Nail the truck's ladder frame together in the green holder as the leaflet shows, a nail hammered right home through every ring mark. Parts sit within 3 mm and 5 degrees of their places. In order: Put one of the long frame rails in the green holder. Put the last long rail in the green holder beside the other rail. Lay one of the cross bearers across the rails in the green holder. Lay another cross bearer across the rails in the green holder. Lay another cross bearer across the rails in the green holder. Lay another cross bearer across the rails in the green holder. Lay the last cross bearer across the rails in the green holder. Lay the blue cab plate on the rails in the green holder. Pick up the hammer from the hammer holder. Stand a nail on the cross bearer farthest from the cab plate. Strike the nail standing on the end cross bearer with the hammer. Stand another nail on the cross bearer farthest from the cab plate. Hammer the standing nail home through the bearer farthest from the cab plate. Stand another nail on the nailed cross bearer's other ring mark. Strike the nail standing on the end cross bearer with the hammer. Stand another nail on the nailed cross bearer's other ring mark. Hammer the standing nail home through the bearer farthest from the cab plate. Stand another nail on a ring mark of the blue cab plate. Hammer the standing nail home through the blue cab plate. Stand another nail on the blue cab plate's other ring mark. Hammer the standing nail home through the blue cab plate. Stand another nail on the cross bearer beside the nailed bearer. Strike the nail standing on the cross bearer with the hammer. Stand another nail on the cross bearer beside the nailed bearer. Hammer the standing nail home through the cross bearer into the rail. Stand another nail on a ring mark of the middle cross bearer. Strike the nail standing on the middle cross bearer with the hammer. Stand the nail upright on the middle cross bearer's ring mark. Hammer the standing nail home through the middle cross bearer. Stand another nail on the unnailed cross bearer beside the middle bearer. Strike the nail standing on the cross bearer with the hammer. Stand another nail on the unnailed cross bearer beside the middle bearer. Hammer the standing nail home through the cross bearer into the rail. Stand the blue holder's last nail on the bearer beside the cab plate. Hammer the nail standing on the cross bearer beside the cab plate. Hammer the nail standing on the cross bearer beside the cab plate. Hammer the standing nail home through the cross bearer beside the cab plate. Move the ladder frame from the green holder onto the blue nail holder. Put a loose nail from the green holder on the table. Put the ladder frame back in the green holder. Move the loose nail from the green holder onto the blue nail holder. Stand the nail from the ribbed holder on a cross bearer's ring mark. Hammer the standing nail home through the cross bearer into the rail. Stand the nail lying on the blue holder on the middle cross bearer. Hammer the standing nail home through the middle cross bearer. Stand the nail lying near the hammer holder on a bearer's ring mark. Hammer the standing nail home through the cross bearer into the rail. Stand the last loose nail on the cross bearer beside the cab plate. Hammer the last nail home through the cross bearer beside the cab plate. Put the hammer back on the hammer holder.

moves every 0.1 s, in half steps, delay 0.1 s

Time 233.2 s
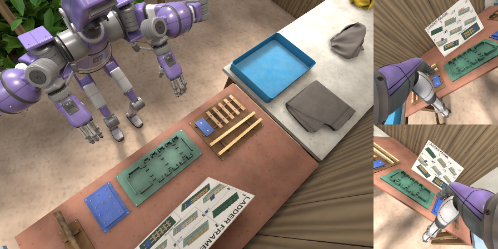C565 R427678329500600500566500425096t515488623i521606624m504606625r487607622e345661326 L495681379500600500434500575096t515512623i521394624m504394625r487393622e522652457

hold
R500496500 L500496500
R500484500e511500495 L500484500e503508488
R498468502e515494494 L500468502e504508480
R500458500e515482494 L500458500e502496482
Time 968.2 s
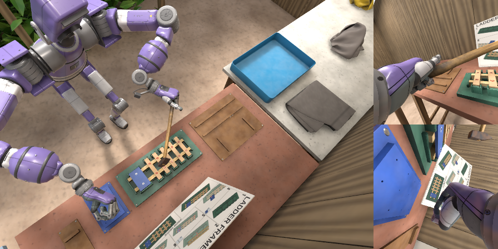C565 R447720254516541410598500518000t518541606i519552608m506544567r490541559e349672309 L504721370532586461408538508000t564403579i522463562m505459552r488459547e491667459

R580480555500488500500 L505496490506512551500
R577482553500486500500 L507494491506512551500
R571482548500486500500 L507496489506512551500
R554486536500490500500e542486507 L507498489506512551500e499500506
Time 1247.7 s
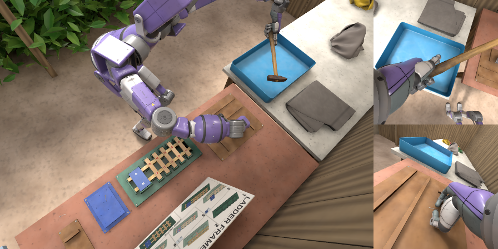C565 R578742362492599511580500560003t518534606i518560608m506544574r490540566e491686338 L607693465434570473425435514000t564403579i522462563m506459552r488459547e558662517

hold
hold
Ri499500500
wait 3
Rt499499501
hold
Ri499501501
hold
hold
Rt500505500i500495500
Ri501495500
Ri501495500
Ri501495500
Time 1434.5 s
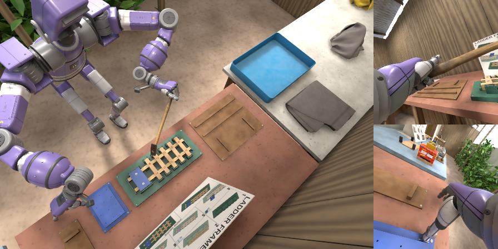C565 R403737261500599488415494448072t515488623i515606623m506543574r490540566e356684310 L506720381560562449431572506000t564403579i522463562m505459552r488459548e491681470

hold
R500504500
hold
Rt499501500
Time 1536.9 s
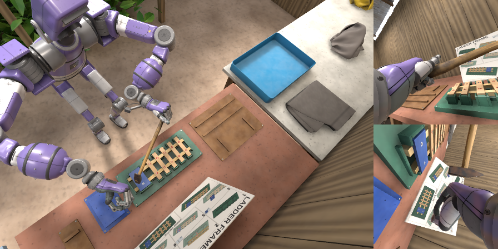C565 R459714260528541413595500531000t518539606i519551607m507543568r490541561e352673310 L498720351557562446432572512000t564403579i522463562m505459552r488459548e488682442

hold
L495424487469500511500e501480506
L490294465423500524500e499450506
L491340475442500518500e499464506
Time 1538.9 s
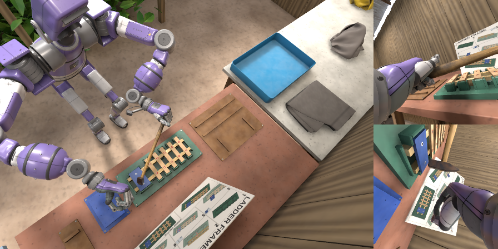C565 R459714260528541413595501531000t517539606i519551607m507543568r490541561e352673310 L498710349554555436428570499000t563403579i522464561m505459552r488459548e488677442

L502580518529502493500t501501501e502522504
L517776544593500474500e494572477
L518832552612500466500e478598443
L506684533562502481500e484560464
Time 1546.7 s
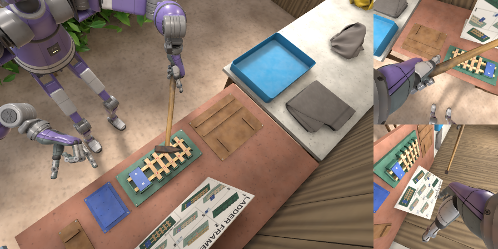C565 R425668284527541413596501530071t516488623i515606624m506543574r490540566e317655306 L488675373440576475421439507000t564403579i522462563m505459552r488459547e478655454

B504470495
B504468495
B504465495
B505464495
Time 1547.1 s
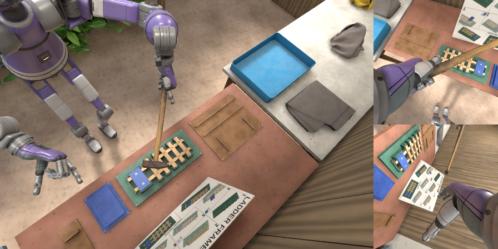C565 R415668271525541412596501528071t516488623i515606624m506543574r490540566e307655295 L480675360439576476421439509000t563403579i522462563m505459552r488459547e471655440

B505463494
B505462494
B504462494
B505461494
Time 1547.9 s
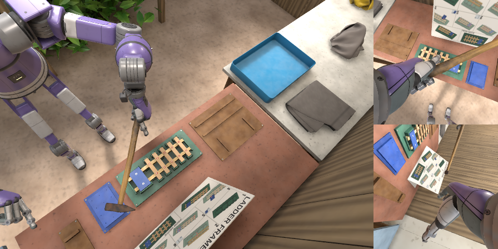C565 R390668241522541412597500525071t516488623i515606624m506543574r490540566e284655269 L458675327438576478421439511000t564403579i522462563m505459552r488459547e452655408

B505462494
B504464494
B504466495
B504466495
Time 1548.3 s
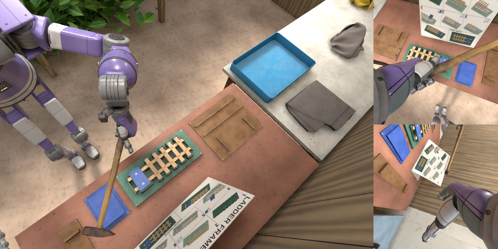C565 R378668227521541411597500523071t516488623i515606624m506543574r490540566e272655257 L448675312438576479422439513000t564403579i522462563m505459552r488459547e443655393

B504468495
B504470495
B504474496
B503477497
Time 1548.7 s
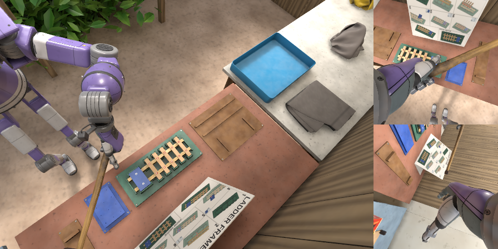C565 R368668216520541411598500522071t516488623i515606624m506543574r490540566e262655247 L439675299438576480422439514000t564403579i522462563m505459552r488459547e435655381

B502479497
B502482497
B502484497
B502487498
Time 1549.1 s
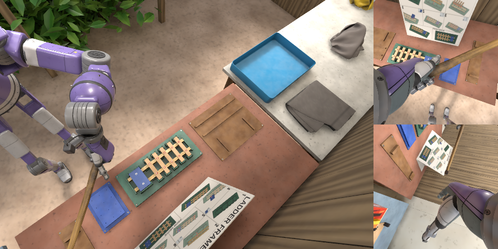C565 R362668209519541411598500521071t516488623i515606624m506543574r490540566e256655241 L433675292438576480422439515000t564403579i522462563m505459552r488459547e430655373

B502491499
B501495499
hold
hold
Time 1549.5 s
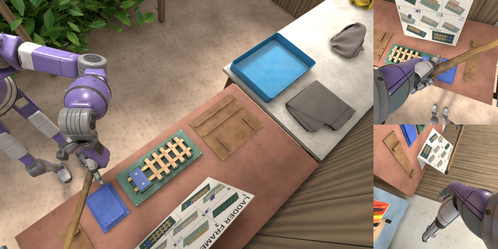C565 R360668207519541411598500521071t516488623i515606624m506543574r490540566e254655239 L431675290438576481422439515000t564403579i522462563m505459552r488459547e429655371

hold
L500498500496500502500
hold
hold
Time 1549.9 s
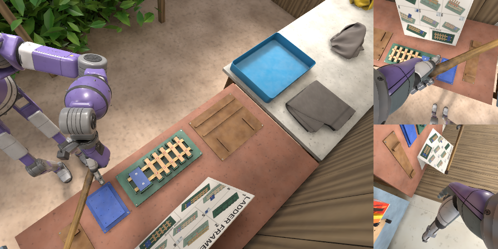C565 R360668207518541411598501520071t516488623i515606624m506543574r490540566e254655239 L431675290437575481422439515000t564403579i522462563m505459552r488459547e429655371

hold
hold
L488512485496492500500
L473528467498484500500
L459542451500476502500
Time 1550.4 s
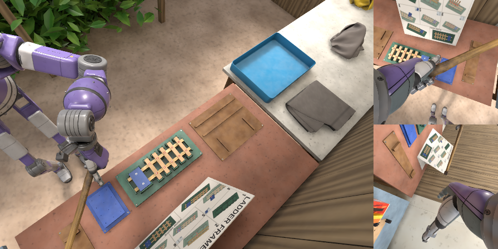C565 R360668207518541411598501520071t516488623i515606624m506543574r490540566e254655239 L429678286438575478422439510000t564403579i522462563m505459552r488459547e428656369

L452548442502470502500
L446554438502468502500
L448554438502468500500
L448554438502468500500
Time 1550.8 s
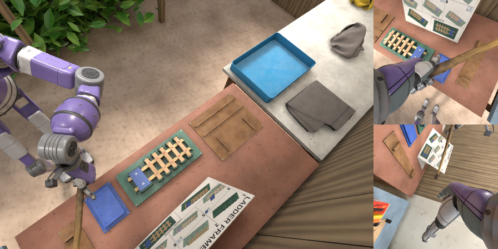C565 R360668207518541411598501520071t516488623i515606624m506543574r490540566e254655239 L418690273443576468423437489000t564403579i522462563m505459552r488459547e425662357

L447554436500466500500
L445554436500466500500e469520438
L446552438502468500500
L446552438502468500500
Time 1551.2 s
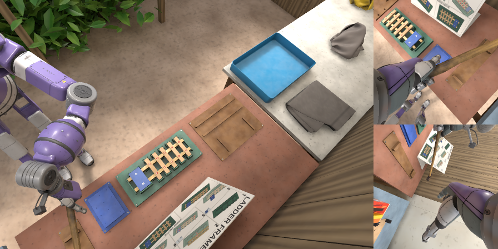C565 R360668207518541411598501520071t516488623i515606624m506543574r490540566e254655239 L407702259451576458430437468000t564403579i522462563m505459552r488459547e418667344

L446554438500468500500
L450548440500470498500
L456544447500472498500
L464534458500478498500
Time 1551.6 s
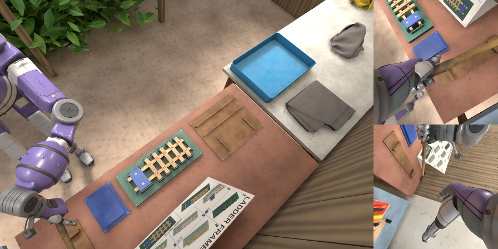C565 R360668207518541411598501520071t516488623i515606624m506543574r490540566e254655239 L397713245460577451440437450000t564403579i522462563m505459552r488459547e407671330

L475524471498484498500
L488510485496492496500
L496502496
hold
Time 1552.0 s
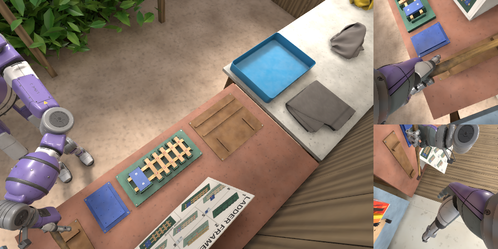C565 R360668207518541411598501520071t516488623i515606624m506543574r490540566e254655239 L393716241463578449444438445000t564403579i522462563m505459552r488459547e402672326

hold
L502498500499500494500
hold
L500498500
hold
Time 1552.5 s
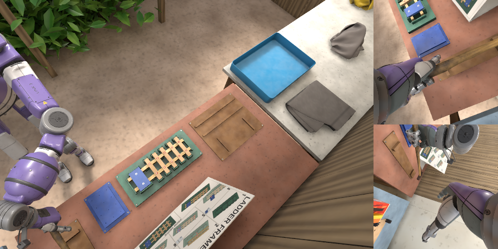C565 R360668207518541411598501520071t516488623i515606624m506543574r490540566e254655239 L393716241464579449443439445000t564403579i522462563m505459552r488459547e402672325

hold
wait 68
L500502500
L500524498494498497500e504508502
L502548496492498497500
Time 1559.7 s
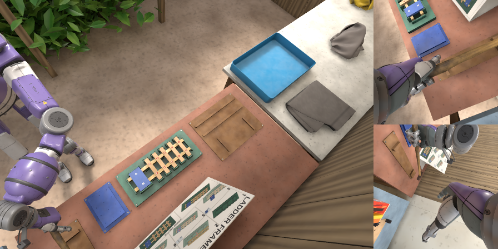C565 R360668207518541411598501520071t516488623i515606624m506543574r490540566e254655239 L393718241464578449444438445000t564403579i522462563m505459552r488459547e402672326

L502556498492498497500
L502546498492498497500
L502540498
L500532500
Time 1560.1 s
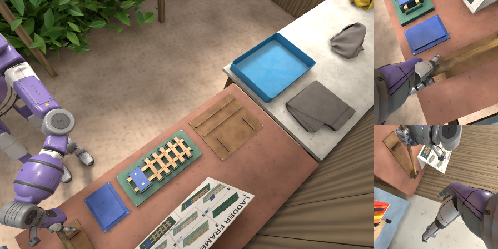C565 R360668207519541411598501520071t516488623i515606624m506543574r490540566e254655239 L394729240465576446445436446000t564403579i522462563m505459552r488459547e400677327

L500518500
L500506500
hold
hold
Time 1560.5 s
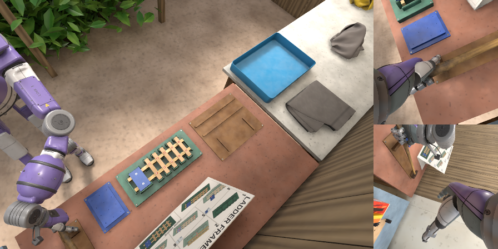C565 R360668207518541411598501520071t516488623i515606624m506543574r490540566e254655239 L394732240465576445444436447000t564403579i522462563m505459552r488459547e400679328

hold
hold
hold
L500500500
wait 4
L500494498497498510500i500500495m500498498r500499499
L500488498490496519500i500497512m500501515r500503515
L502486496486494521500i500480533m500489541r500494539
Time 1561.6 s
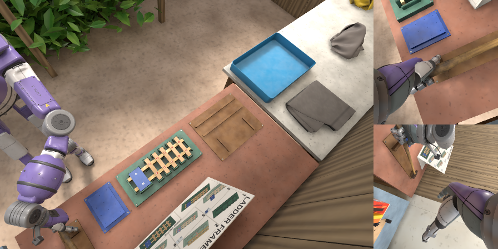C565 R360668207519541411598500520071t516488623i515606624m506543574r490540566e254655239 L393731240462574444448433447000t564404579i522462562m506459552r488460548e401679329

L502484496485494523500i501460540m499459556r499466554
L500484496485494523500i501460528m496458543r499459542
L500484496486496521500i501471509m498471518r499469520
L498484496485496523500i501483502m502487504r499489505
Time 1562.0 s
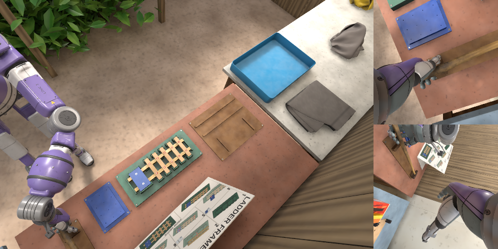C565 R360668207519541411598500521071t516488623i515606624m506543574r490540566e254655239 L393727239454560434462420453000t564404580i523425604m503424610r487429604e403682334

L498486496487494523500i501489501m501494501r499492502e510508519
L498486496488494521500r499493501
L500486496488496519500i500498501r499494500
L500494500i500501500r500500499
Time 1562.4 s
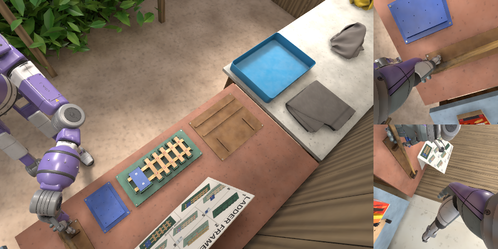C565 R360668207519541411598500521071t516488623i515606624m506543574r490540566e254656239 L393723238448545427477411461000t564404580i524411605m505416611r486419606e405684337

L498500502498502502500i500503500r501503499
L498504502502506498500i500504500
L498506502502506498500i500506500r500502500
L498506502502506496500i500507500r500501500
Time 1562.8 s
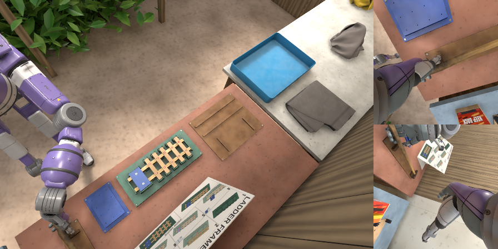C565 R360668207518541411598501520071t516488623i515606624m506543574r490540566e254655239 L392723238446543428479410462000t564404580i524413606m505416611r487421606e404685337

L500506504502504496500i499506499
L500504504502504496500i499505499
L500506504502506496500
L498506502507506493500
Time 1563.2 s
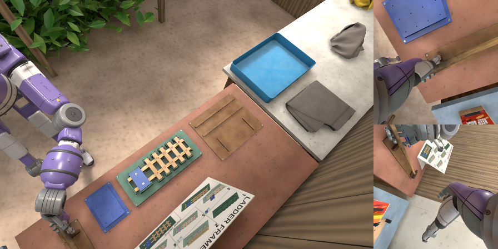C565 R360668207518541411598501520071t516488623i515606624m506543574r490540566e254655239 L392725239444546431475411462000t564404580i523420605m505416611r487421606e404684337

L498508502509508489500
L498508502511508487500
L500508504511508487500
L498506504511508487500
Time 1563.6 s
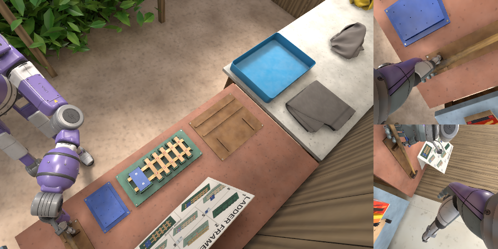C565 R360668207518541411598501520071t516488623i515606624m506543574r490540566e254656239 L392727239444555437466416457000t564404580i523421605m505416611r487421606e403682333

L498508504511508487500
L498508502511508487500i501500500
L498508502511510487500
L498508504512510485500t501500500i501499500
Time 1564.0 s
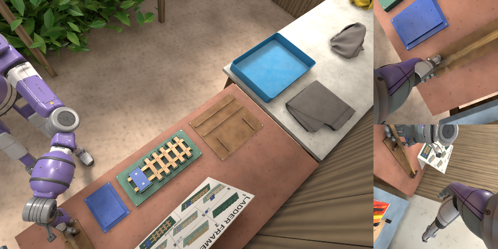C565 R360668207518541411598501520071t516488623i515606624m506543574r490540566e254656239 L391729240446564446456423453000t564404580i523421605m505416611r487421606e401679329

L498508504512508485500
L498510504516506482500i500499499
L495514506521504478500t501501500
L495514508521502476500i499499499
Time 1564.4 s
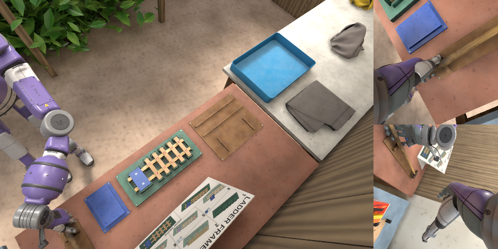C565 R360668207518541411598501520071t516488623i515606624m506543574r490540566e254656239 L391732242452576456444435448000t565404580i524420605m505416611r487421606e397676324

L497516508521502474500e473476467
L497516508521504474500t500501500i499500500e468470462
L497514506521502476500e462472464
L497516506521502474500t499500501e450480462
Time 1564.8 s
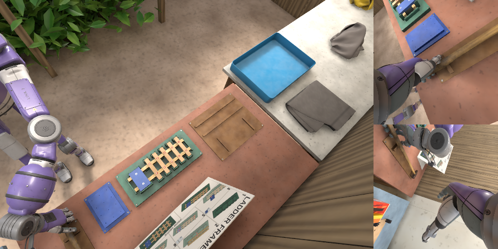C565 R360668207518541411598500520071t516488623i515606624m506543574r490540566e254655239 L391736244466589470433455441000t565405579i523419604m505416611r487421606e391671316

L497518508521502474500e442490461
L497516506521502476500e427494464
L495516506521502476500e415496465
L495508506514502485500i500500501e440496477
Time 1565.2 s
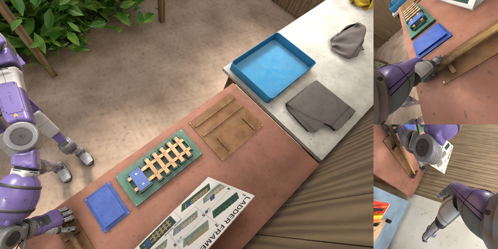C565 R360668207518541411598501520071t516488623i515606624m506543574r490540566e254655239 L391740246483597485426477436000t565405580i523419604m505416611r487421606e376669308

hold
hold
hold
hold
